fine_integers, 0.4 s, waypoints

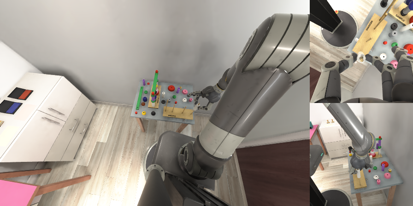R 435 -21 196, -20 28 -94, 78 63 2, 20, tips 0 -23 175, 30 94 176, 0 20 177, -30 94 176. Camera 2 177 870, 46 15 -88, 31 -95 0
43541,-2070,19586,-12118,-25558,-2431,1972,0,-2295,17492,3035,9397,17587,0,2007,17740,-3034,9441,17597

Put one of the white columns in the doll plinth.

43590,-2107,12701,-12008,-25316,-2584,505,0,-1365,17159,3034,9403,17581,0,493,17120,-3034,9432,17598
